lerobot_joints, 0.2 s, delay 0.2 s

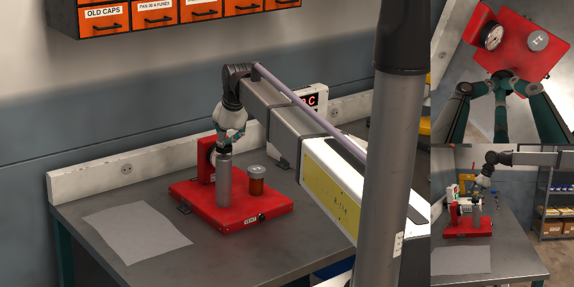R joints 19 165 195 0 -65 158, 905 -289 239, 40 -13 -91, -91 -8 -40, 0, tips 0 -11 146, 7 0 143, -5 -1 143. Torso joints 840. Camera -492 717 978, 75 -52 -40, -57 -82 1
{"j1.pos": 18.7, "j2.pos": 165.1, "j3.pos": 194.6, "j4.pos": 0.2, "j5.pos": -64.9, "j6.pos": 158.4, "grip.pos": 0, "thumb_x.pos": 0.0, "thumb_y.pos": -11.5, "thumb_z.pos": 145.6, "index_x.pos": 6.9, "index_y.pos": 0.3, "index_z.pos": 143.1, "middle_x.pos": -5.4, "middle_y.pos": -0.5, "middle_z.pos": 142.8, "t1.pos": 839.7}

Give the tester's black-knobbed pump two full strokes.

{"j1.pos": 18.7, "j2.pos": 165.3, "j3.pos": 194.8, "j4.pos": 0.3, "j5.pos": -64.9, "j6.pos": 158.4, "grip.pos": 1, "thumb_x.pos": 0.0, "thumb_y.pos": -9.3, "thumb_z.pos": 144.6, "index_x.pos": 7.9, "index_y.pos": 3.5, "index_z.pos": 144.2, "middle_x.pos": -6.4, "middle_y.pos": 4.5, "middle_z.pos": 144.9, "t1.pos": 871.6}
